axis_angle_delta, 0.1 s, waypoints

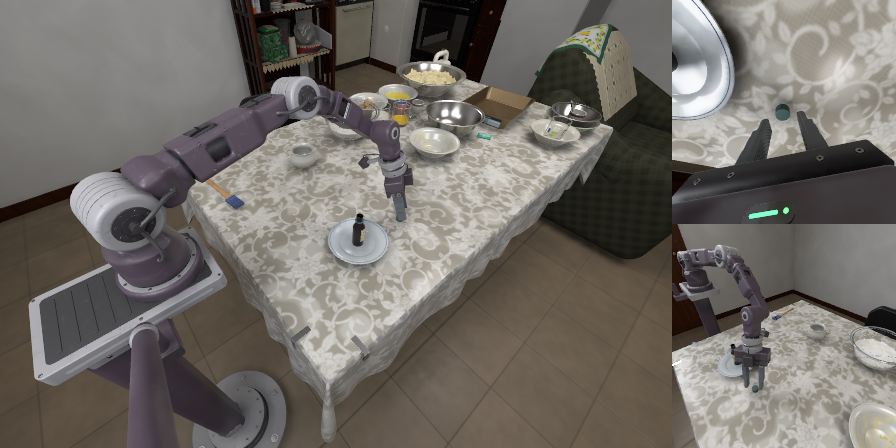R 700 -51 799, 19 -24 -95, 77 63 0, 42. Camera 161 -398 1387, 43 53 -73, 77 -63 0

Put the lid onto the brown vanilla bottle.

position: 0.0 0.0 -1.0; rotation: 0.31 -0.36 -0.88 0.4
